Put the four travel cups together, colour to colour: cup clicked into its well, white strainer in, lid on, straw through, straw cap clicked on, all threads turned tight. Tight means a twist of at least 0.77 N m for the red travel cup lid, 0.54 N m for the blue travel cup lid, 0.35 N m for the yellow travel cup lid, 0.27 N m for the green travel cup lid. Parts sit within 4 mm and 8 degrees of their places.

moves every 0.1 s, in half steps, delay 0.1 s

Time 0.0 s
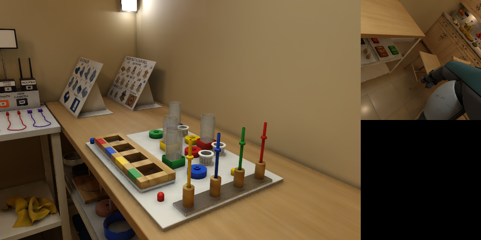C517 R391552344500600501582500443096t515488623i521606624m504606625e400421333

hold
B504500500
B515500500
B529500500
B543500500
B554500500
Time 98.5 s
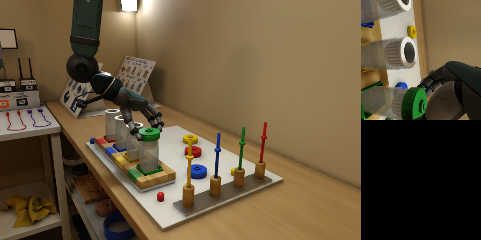C517 R478568432540586467565499576053t514512625i521580626m504581625e443433426

R513494494557578544500t502519497i499487498m500492499
R510496492561586536500t503519497i499487498
R508496493561588526500
R503498491564590514500m501493499
R499500490566590501500
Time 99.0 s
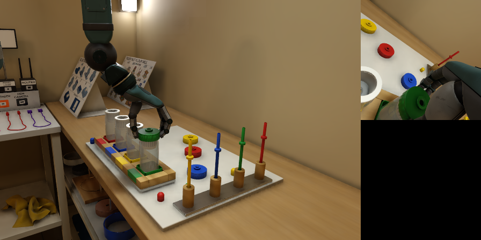C517 R479568432500600507600499509052t513513624i521580626m503579625e441428420

R497502491569586491500
R493506492573580479500
R490508491573570471500
R492506494549544477500t506519498
R496502499
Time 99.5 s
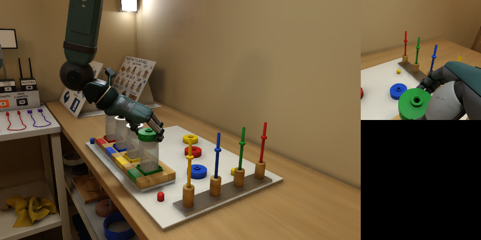C517 R479568431532579553585500448052t513512624i521579626m504579624e450442418

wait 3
R499500504502500499500
Rt502510499i500494499m500497500
Rt500499500i500499500m500499500
R499500504500498500500t500498500i500502500m500502500
R499500504496498501500t500496500i500504500m500504500
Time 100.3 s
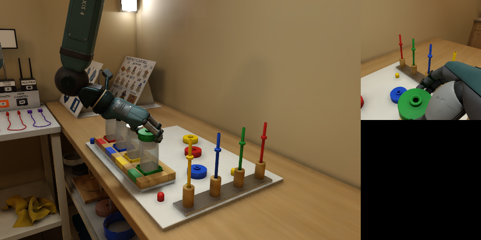C517 R479568431534577554585500447055t514511624i521580626m504580624e450443418

R503498508478482510500t501495500i500507500m500506501
R508496510451456523500t501496500m500507501
R510492511431432526500t501499500i500503500m500504501
R506492513426418519500m500501500
R502496512429412509500i500499500
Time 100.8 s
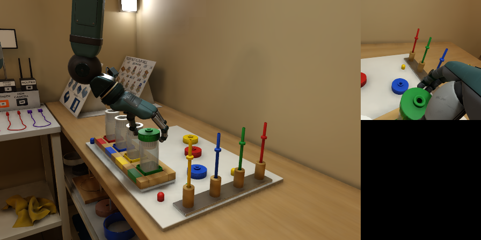C517 R479568432507596528598498481066t514506624i521587626m504587625e443430419

R498498513434408497500
R496500512435408484500
R491502510438410472500
R487506506438414462500
R485508505438420449500
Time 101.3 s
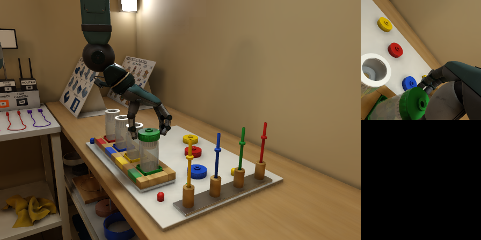C517 R479568432520595475581498559065t515507624i521586626m504587625e442430425

R489506504452440453500
R494502502476472474500
hold
R499500498500500500500
hold
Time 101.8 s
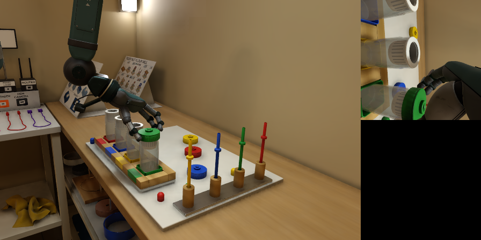C517 R478568433553577465556500583065t515507624i521586626m504587625e446437428

Rt500505500i500496499m500495500
hold
R500500500t500505500i500495500m500495500
Rt500504500i500494500m500495500
R501500502501502502500t500499500m501500500
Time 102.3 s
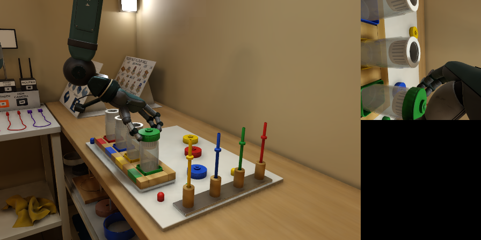C517 R478568433553577465556500583056t515511624i521581625m504582625e446437428

Rt501504500i500498500m500499500
R500500500503502503500t501512499i499495500m500498500
R500500500504506507500t502520498i499490499m500495499
R506498498517522520500m500494499
R511494496538548538500t502520498i500488499m500493499
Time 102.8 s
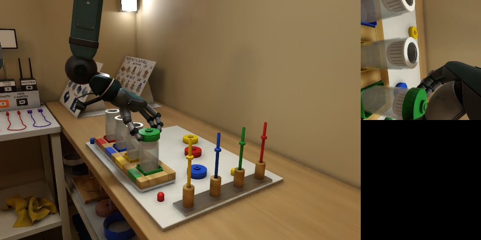C517 R478569433544583466561500579054t514512624i521580625m504581625e444435427

R513494496553570545500
R513496494558582542500i500487498
R510496492561588530500t503519497
R506498492563592519500
R503500491566592507500
